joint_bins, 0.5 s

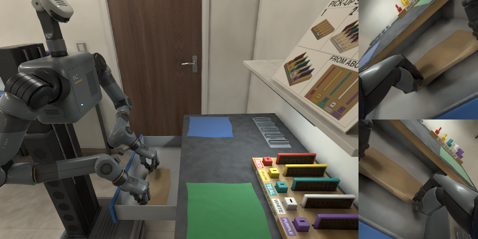R joints -33 28 -25 124 -10 -49 35, 366 -234 717, 2 0 -100, 100 -1 2, 0, tips 17 33 123, 24 48 124, 6 49 125, -13 48 121. L joints 15 24 -79 107 -18 -82 87, 363 -38 715, 0 0 -100, -100 0 0, 0, tips 15 -45 121, 24 -54 125, 6 -58 123, -13 -50 121. Torso joints 649. Base. Camera 577 -812 1379, -6 89 -45, 100 4 -5

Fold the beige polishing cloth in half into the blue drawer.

126 128 128 128 127 130 128 0 128 128 129 128 128 128 128 128 128 128 128 128 127 128 127 128 126 128 129 0 128 128 128 128 128 128 128 128 128 128 128 128 128 128 128 128
